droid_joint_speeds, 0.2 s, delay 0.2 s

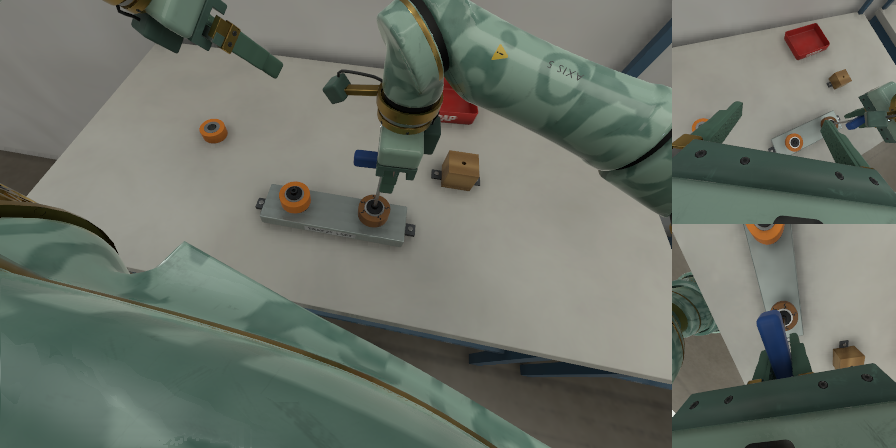R joints 88 -3 -82 89 -141 121 119, 398 88 993, 0 0 -100, 94 34 0, 18. L joints 14 77 20 142 113 -99 -117, 399 314 1129, 60 -23 -77, -31 -95 4, 110. Torso joints 332. Base. Camera 125 31 1349, 41 22 -88, 47 -88 0

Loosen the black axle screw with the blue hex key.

[0.17, -0.01, -0.17, -0.07, 0.32, -0.28, -1.28, 1.00, 0.00, 0.00, -0.01, -0.01, 0.00, 0.00, -0.01, 0.00, 0.000, 0.000, 0.000, 0.00]
